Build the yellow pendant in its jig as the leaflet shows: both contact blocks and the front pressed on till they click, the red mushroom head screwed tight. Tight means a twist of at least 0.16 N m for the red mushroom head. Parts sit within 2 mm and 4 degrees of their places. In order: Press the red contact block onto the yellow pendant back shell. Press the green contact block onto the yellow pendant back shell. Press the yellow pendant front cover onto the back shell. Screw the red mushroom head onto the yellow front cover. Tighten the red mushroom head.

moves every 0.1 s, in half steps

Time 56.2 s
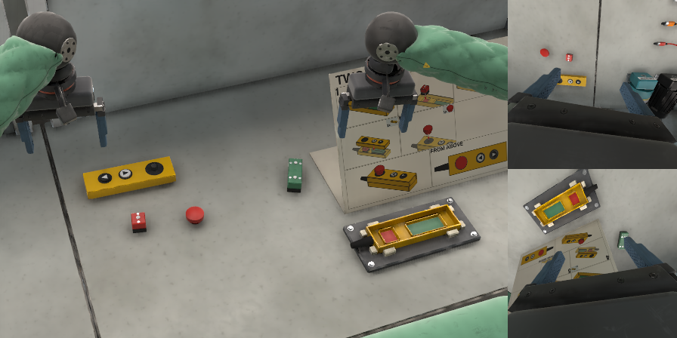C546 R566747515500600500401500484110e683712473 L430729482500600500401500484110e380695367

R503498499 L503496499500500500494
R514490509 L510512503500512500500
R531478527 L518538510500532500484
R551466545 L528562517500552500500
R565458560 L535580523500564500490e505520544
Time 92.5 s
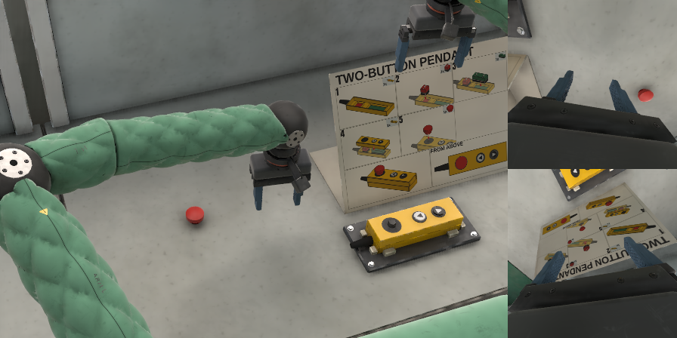C546 R594729543500600500401500484110e690709468 L520788504500600500403500476068e418703434

L390502510500434500500e445510455
L393504508500434500500e449510457
L397504508500438500500e458510462
L403504507500444500500e463512465
L419508506499456502500
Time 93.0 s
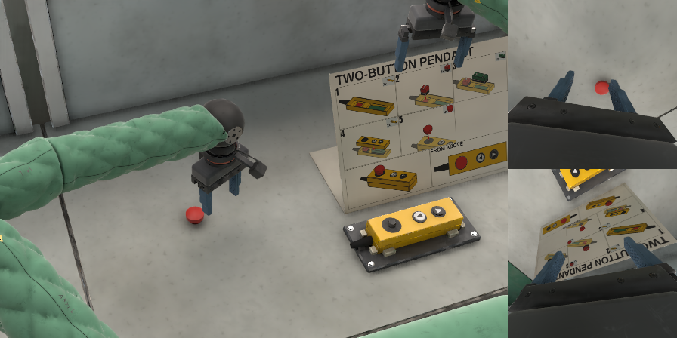C546 R593729543500600500401500484110e690709468 L494790506501600500429501429065e403704420

L434510504499468502497
L455512503500484500500
L473514500
L488512498
L498506499
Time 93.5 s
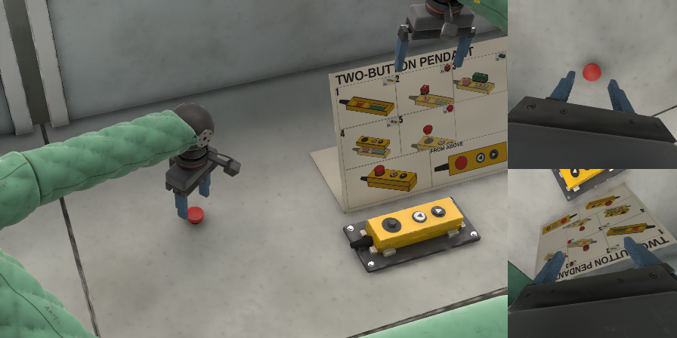C546 R593729543500600500401500484110e690709468 L480794507501600500445500417062e398708415

hold
hold
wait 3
L503498497
hold
hold
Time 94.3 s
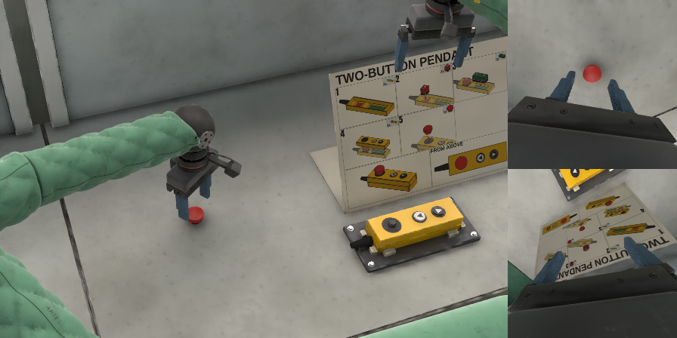C546 R593729543500600500401500484110e690709468 L481794507500600500445500417062e398708415

hold
L501516498500500500494
L500536500500500500488e510516520
L500542500
L500534500
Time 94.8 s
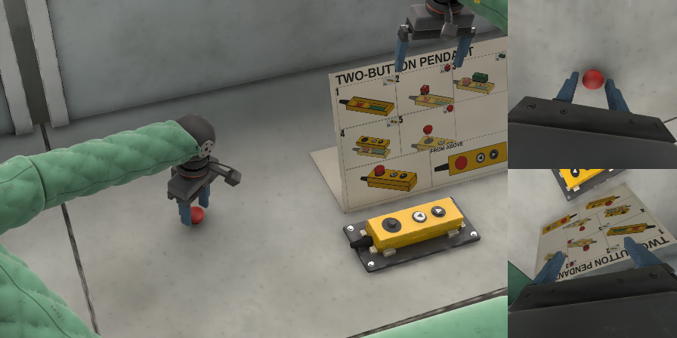C546 R593729544500600500401500484110e689709468 L481802507500600500444500417050e398710417

L499518497
hold
L501498498
L501498498502500501460
L501498498502500501460
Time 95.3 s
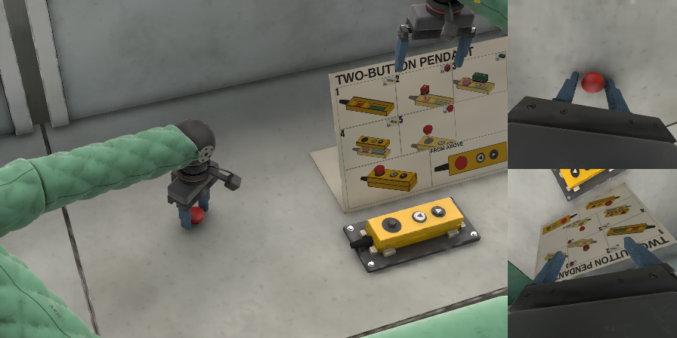C546 R593729543500600500401500484110e690709468 L481803507500600500445500417048e398711417

L501496498500500500460
L501496498500500500463
hold
hold
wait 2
L505472497
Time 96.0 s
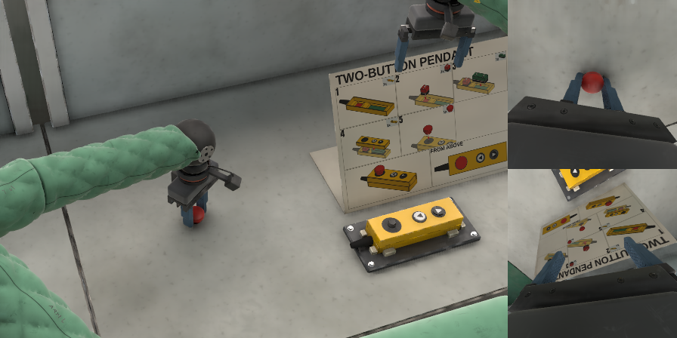C546 R593729543500600500401500484110e689709468 L481803507500600500445500417035e398711417

L516446497
L545432491e528470519
L574436485e544466535
L595452484e556472549
L603472484e562480555
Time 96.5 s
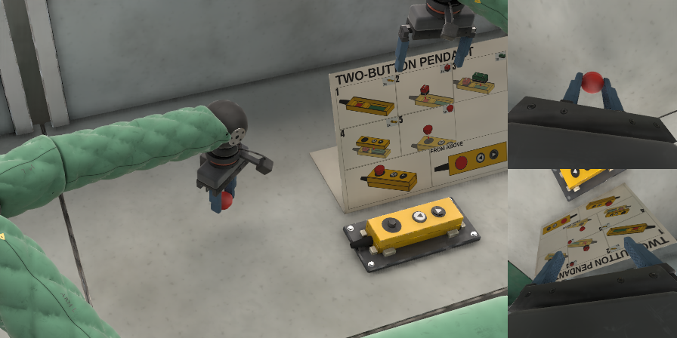C546 R594729543500600500401500484110e690709468 L498789505500600501445500417035e405703421

L605480485e566484558
L607482481e568488557
L605484480e571488556
L605484480e573490554
L607482481e578490554
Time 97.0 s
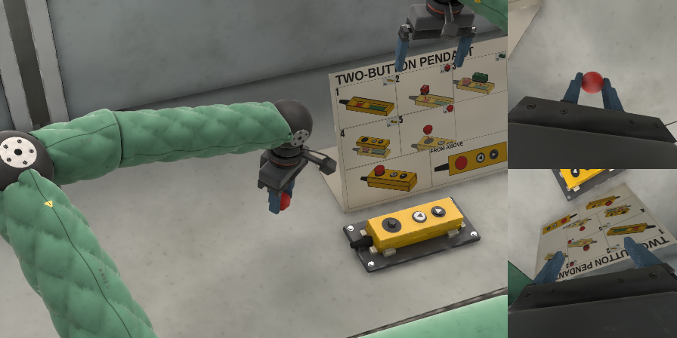C546 R594729543500600500401500484110e689709468 L527785501500600500445500417035e422696434

L605484480e578494552
L604484482e581496550
L604484482e584494547
L604484482e587494544
L602484482e588494540
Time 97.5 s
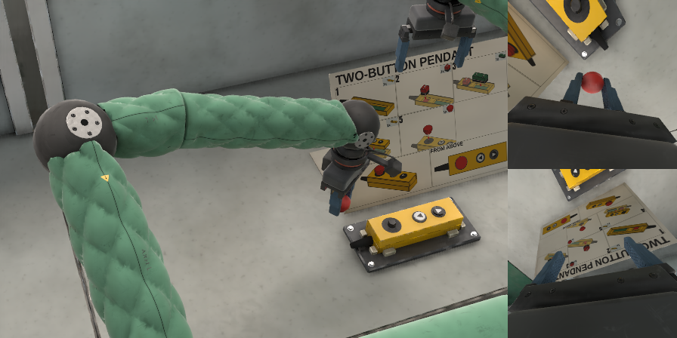C546 R594729544500600500401500484110e689709468 L553782498500600500445500417035e443691446

L600484481500500500500
L591488483
L578496487
L560502489e557512524
L540510492e544514520
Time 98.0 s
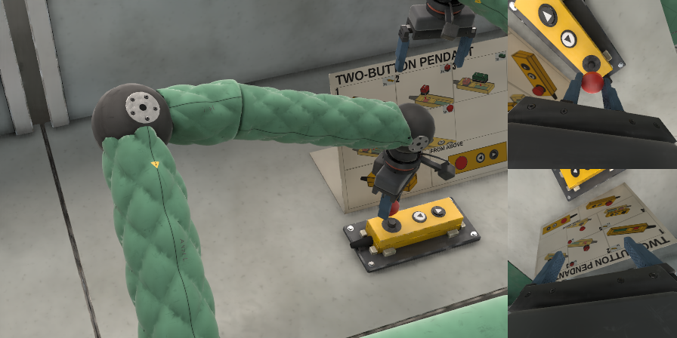C546 R594729544500600500401500484110e689709468 L578781495499600500445500417035e463689453

L523516493e528518517
L510518495
L503514497
L499506497
L499502497
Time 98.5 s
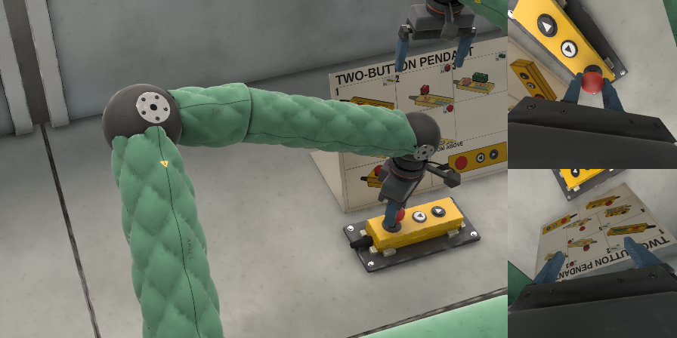C546 R594729544500600500401500484110e689709468 L580785495500600500445500417035e466691455

hold
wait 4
L496496499
L494496498
hold
hold
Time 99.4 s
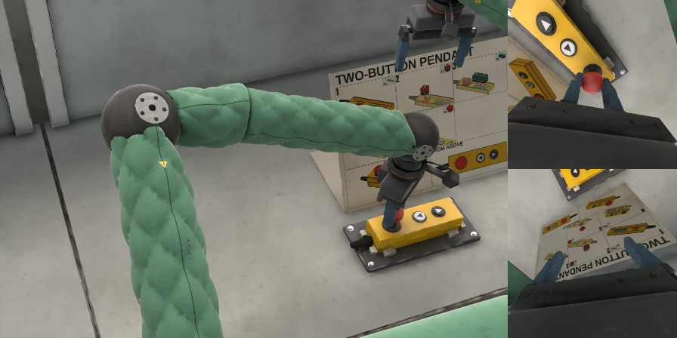C546 R594729543500600500401500484110e689709468 L579785495500600500445500417035e465691455

hold
L501504496
L501510496
L499510496
L499508497
L499506497
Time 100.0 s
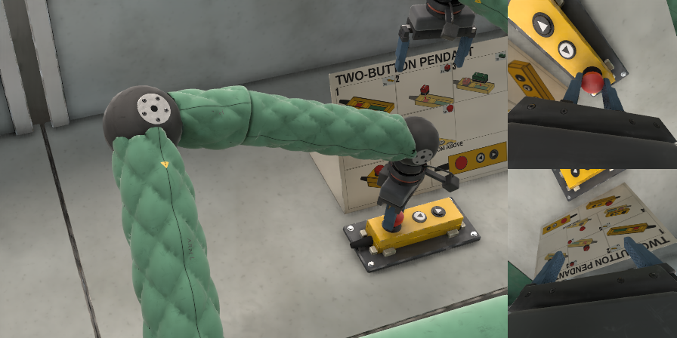C546 R594729544500600500401500484110e689709468 L580788495500600500445500417035e466692456

L499506497
L499504497
L498504499
hold
hold
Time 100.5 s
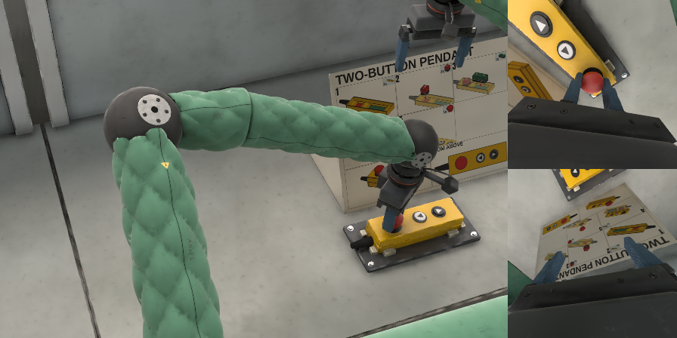C546 R594729543500600500401500484110e689709468 L580789495500600500445500417035e466693457

hold
L499502497498542499500e498528512
L499502497498586499500
L499502497500604500500e490550518
L499502497500604500500
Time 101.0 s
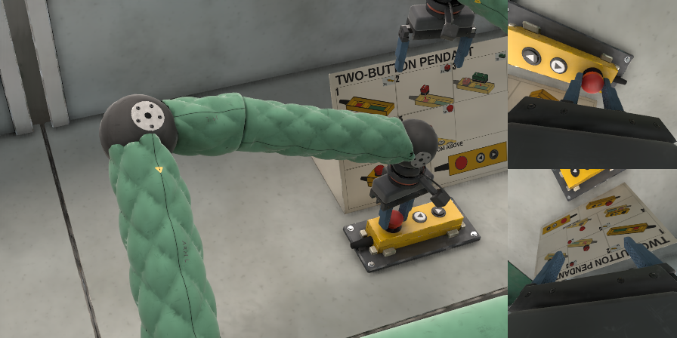C546 R594729544500600500401500484110e689709468 L580789495500600500407500462035e464698458

L499502497500606500500e495550517
L499502497500602500500
L499502497499604502500e497548516
L499502497500604500500
L499500497500602500500e498542512
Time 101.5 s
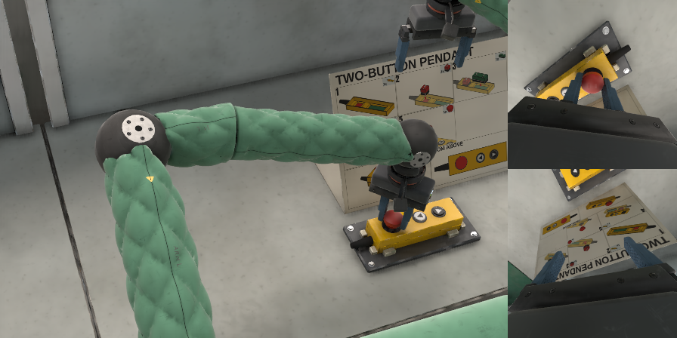C546 R594729543500600500401500484110e689709468 L580789495500600500415500553035e461708461

L497500497499604502500
L499500497500606500500e501536511
L499500497500604500500
L499500497500606500500
L497500497500606500500e497540510
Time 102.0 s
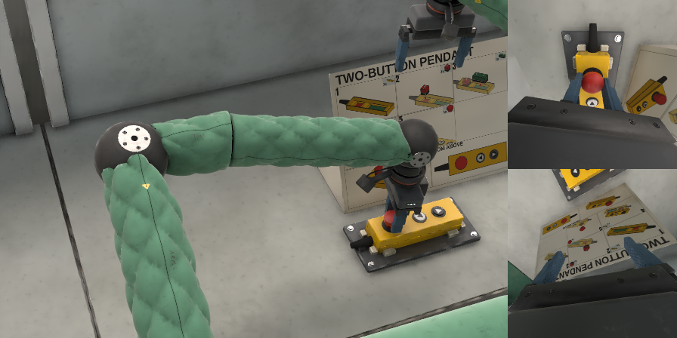C546 R594729543500600500401500484110e689709468 L580789495500600500496500600035e459716462

L496500499500604500500
L496500499500604500500e504530508
L498500499500604500500
L498500499500606500500e502530507
L498500499500606500500
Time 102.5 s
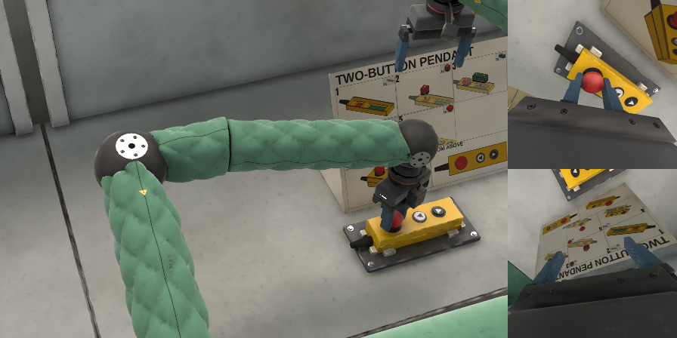C546 R594729543500600500401500484110e689709468 L580789495500600500580500560035e458721463

L499500497500602500500e502530507
L499500497500606500500
L499500497500604500500e505526506
L498500499500604500500
L498500499500602500500
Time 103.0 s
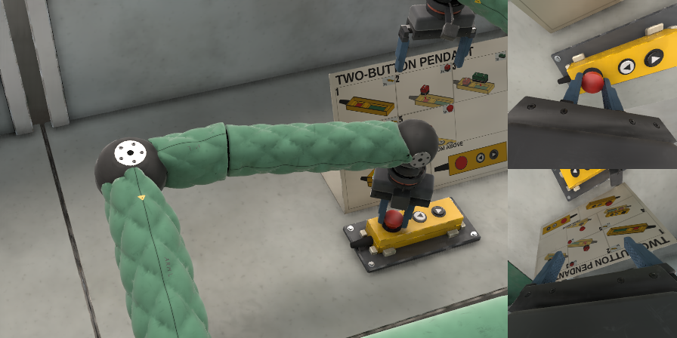C546 R594729543500600500401500484110e689709468 L580789495500600500595500469035e458726464

L499500497500604500500e505526506
L499500497500598500500
L499500497500566500500
L499500497500528500512
hold
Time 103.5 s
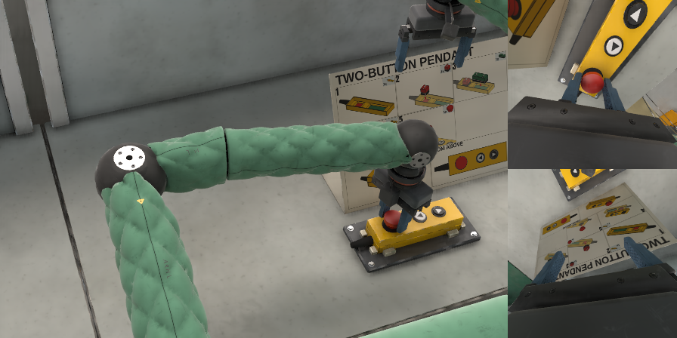C546 R594729544500600500401500484110e689709468 L580789495500600500561500421047e458730465

L499498497
hold
hold
hold
L499496497500454500500e504498501
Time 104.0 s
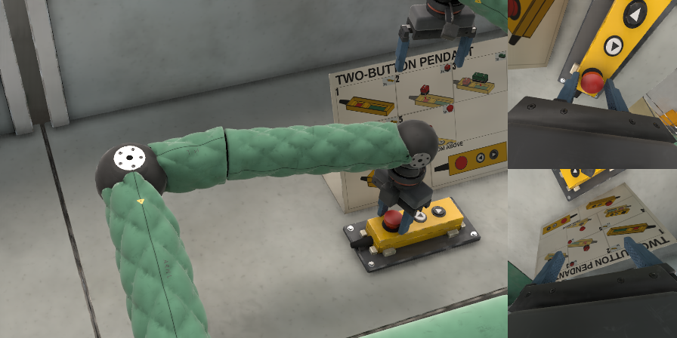C546 R594729543500600500401500484110e689709468 L580789494500600500564500423047e458730465

L498496499500408500500
L499496497500392500500e506488500
L499498497500392500500
L499496497500392500500e506490500
L499498497500390500500
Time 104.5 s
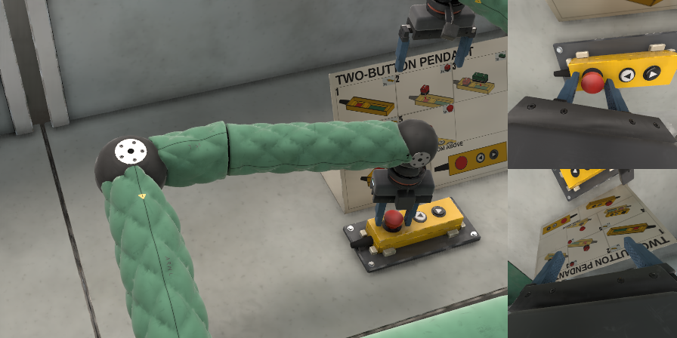C546 R594729543500600500401500484110e689709468 L580789495500600500600500503047e458725464

L499496497502390501500e508488500
L499496497502390501500
L499496497500392500500e506488500
L499498497500390500500
L498496499500390500500e504488499
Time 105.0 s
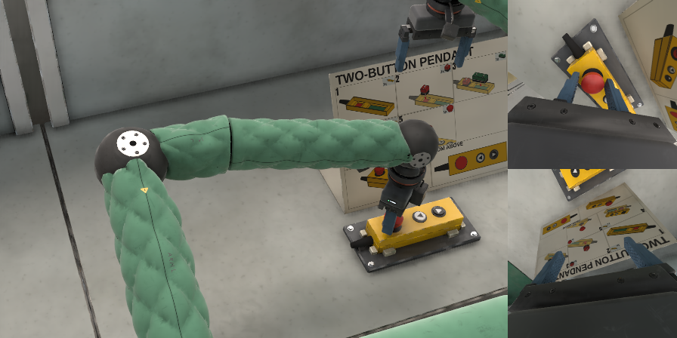C546 R594729543500600500401500484110e689709468 L580789495500600500540500592047e459720463

L499496497500392500500
L499496497500390500500e509484499
L499498497500390500500
L499496497502392501500e509482499
L499498497500390500500e511482499
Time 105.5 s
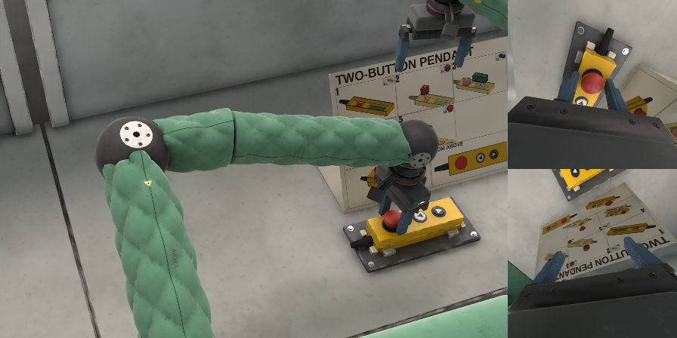C546 R594729544500600500401500484110e689709468 L580789495500600500451500587047e460713462

L499496497500390500500
L499498497500388500500e511480497
L499496497500390500500
L499494497500392500500e514476496
L499498497502390501500
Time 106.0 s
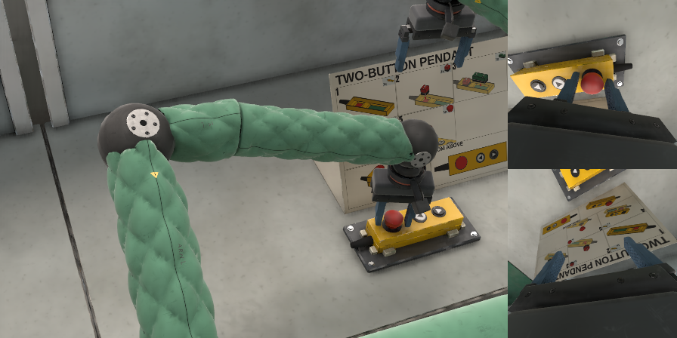C546 R594729544500600500401500484110e689709468 L580789495500600500400499494047e462704460

L498496499502398501460e514476496
L498496499501432498460
L499496497501470498460
L497498497500490500460
L499498497500506500490
